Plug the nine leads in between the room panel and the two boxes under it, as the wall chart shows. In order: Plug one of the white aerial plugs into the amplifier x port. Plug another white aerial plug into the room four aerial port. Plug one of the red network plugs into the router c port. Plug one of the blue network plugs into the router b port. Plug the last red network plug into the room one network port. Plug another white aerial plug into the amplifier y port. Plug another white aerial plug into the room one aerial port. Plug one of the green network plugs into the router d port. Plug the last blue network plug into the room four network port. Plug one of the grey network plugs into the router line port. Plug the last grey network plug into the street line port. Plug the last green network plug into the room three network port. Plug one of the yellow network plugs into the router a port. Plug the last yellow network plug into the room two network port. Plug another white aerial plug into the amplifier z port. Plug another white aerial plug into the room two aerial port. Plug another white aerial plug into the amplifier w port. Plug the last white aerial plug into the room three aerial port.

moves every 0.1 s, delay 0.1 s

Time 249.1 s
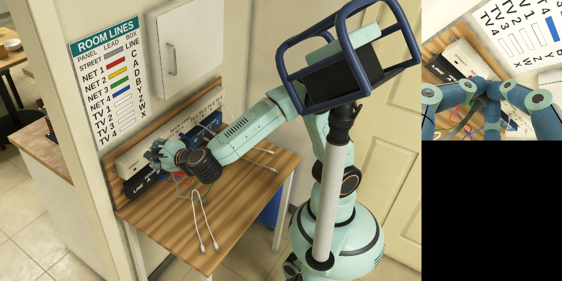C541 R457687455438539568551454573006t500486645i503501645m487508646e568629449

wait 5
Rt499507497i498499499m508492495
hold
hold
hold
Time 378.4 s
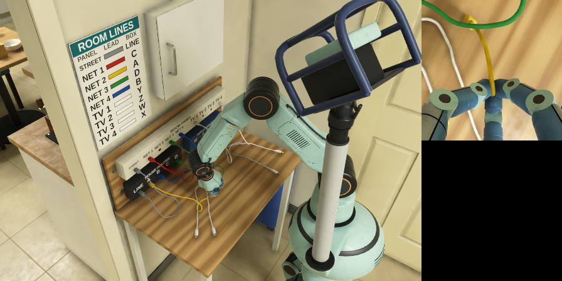C541 R505782498524592531580500440000t500494647i505505648m495505648e538651472

R497523487497501502500
R494523483497501503500
R493521482497501503500
R493516483497500502500
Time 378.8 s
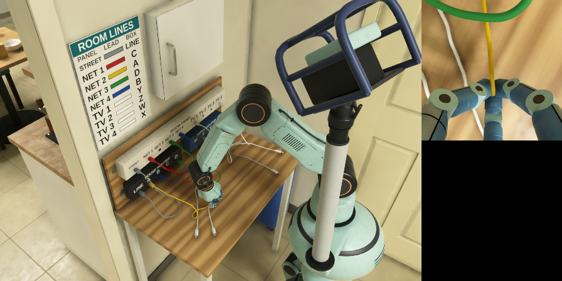C541 R503792491521594527579500438000t500494647i505504648m495505648e533656472

R494512487498500501500
R495509490498500501500
R497505494
hold
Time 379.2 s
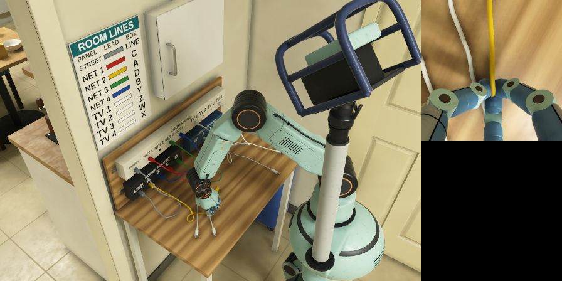C541 R501797486520595524579499438000t500494647i505504648m495505648e529660469

R500500499
R500500500
hold
hold
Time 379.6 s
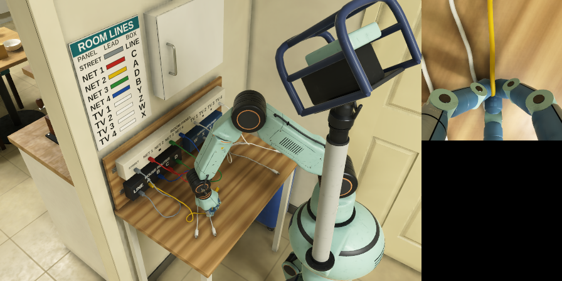C541 R501797486519595524579499438000t500494647i505504648m495505648e529660469

R501500499
R504500496
R507500492
R511500489
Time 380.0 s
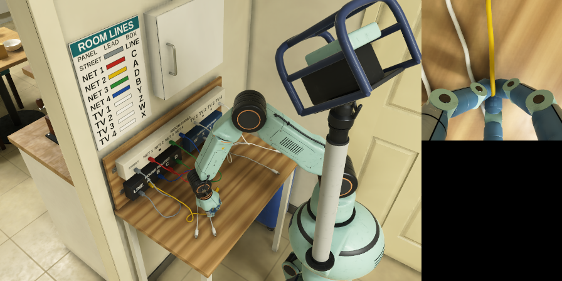C541 R502797484519595524579499438000t500494647i505504648m495505648e529660468

R513501486
R511501487
R510500490
R507500493500500500500
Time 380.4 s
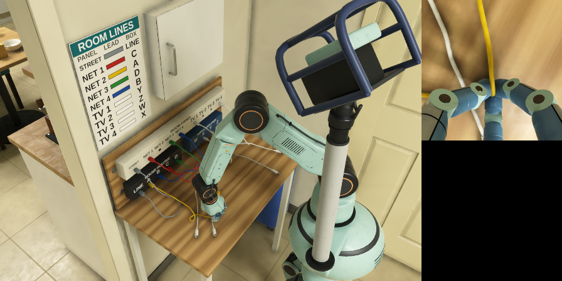C541 R507798479519595524579500438000t500494647i505504648m495505648e530658465

R503500496
R502500498
hold
hold
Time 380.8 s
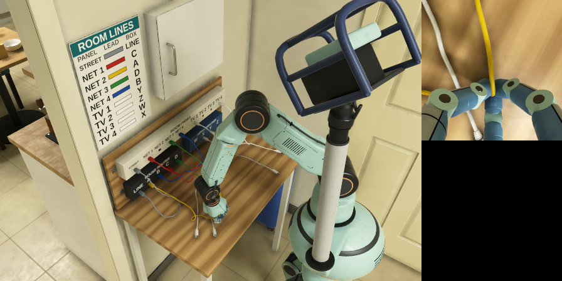C541 R508798478519595524579500438000t500494647i505504648m495505648e531658465

hold
hold
R499500500t500508495i489492492m511491492
Rt500489499i506502498m494502498
Rt500471500i526514500m474513500
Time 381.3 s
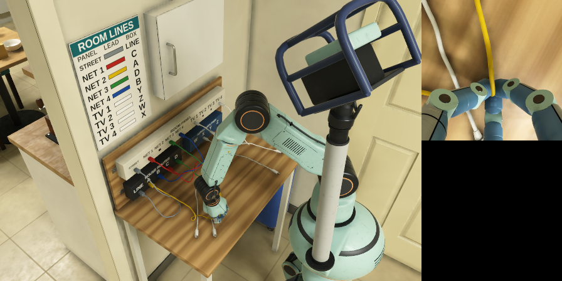C541 R508798478519595524579500438000t500494647i506504647m494505648e530658465

Rt500468500i530517500m470516500
Rt500470500i529517501m470516500
Rm483509499
Rm488507499
